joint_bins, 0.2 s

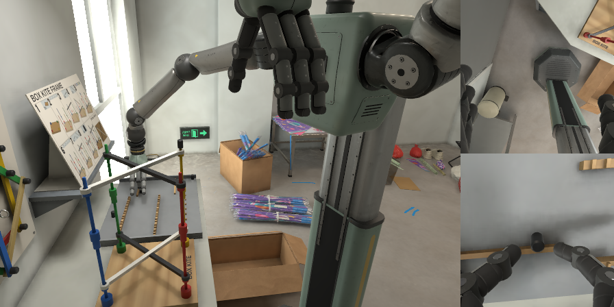R joints 71 61 -123 55 -41 20 24, 451 -617 48, 1 4 -100, 32 95 5, 34, tips 0 -27 145, 23 102 130, 0 25 146, -23 100 131. L joints 163 35 -138 112 -76 52 -122, 440 258 603, 0 0 -100, 0 -100 0, 126, tips 0 76 145, 23 -74 147, 0 -74 147, -23 -74 147. Torso joints 910. Base. Camera 658 570 670, -44 -81 -38, -88 47 2

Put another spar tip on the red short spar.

122 124 129 121 132 131 129 33 128 134 128 128 128 128 128 123 128 128 128 128 128 128 128 128 128 128 128 255 128 128 128 128 128 128 128 128 128 128 128 128 128 128 128 128
